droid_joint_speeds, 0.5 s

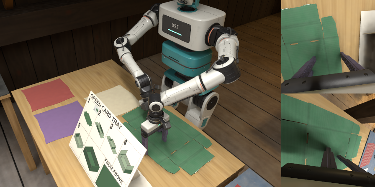R joints 67 -1 -94 74 -102 51 -108, 409 201 16, -1 52 -86, -3 86 52, 0. L joints 95 40 -124 84 -81 61 132, 501 274 22, -3 0 -100, 100 3 -3, 107. Torso joints 393. Base. Camera 1053 871 920, -50 -64 -59, -79 62 0

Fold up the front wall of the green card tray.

[0.00, 0.00, 0.00, 0.00, 0.00, 0.00, 0.00, 1.00, 0.04, 0.02, 0.01, 0.03, 0.00, 0.03, 0.01, 0.20, 0.000, 0.000, 0.000, 0.000]
